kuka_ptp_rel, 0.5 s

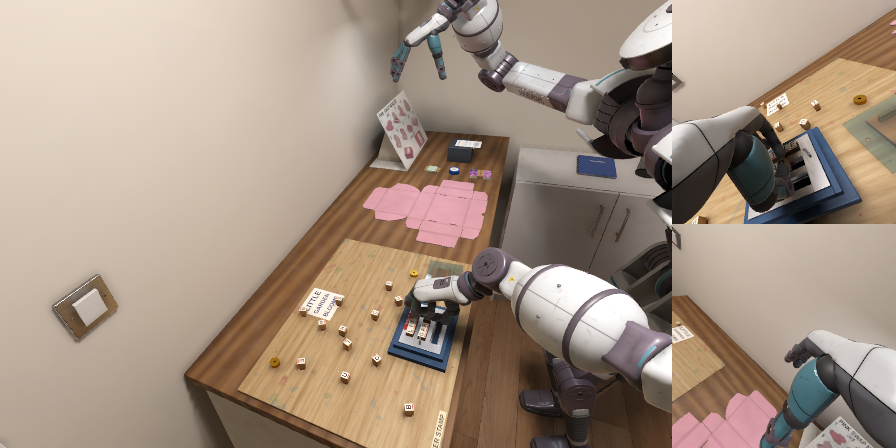R joints 115 60 -47 115 -101 107 -134, 620 -311 1375, 0 0 -100, 100 0 0, 119, tips 21 -14 152, 30 130 154, 6 130 155. L joints 99 75 -98 133 31 -54 68, 584 268 914, 10 -2 -99, -98 17 -10, 3, tips 24 -41 133, 27 -74 135, 9 -55 78. Torso joints 475. Base. Camera 642 915 1644, 19 -81 -56, -98 -18 -8

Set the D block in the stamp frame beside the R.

R: PTP_REL {A1 0.06, A2 0.00, A3 0.03, A4 0.10, A5 0.04, A6 0.07, A7 0.09}
L: PTP_REL {A1 1.84, A2 -1.76, A3 0.27, A4 -1.84, A5 8.46, A6 -3.05, A7 -4.67}
L: GRIP(0.0)
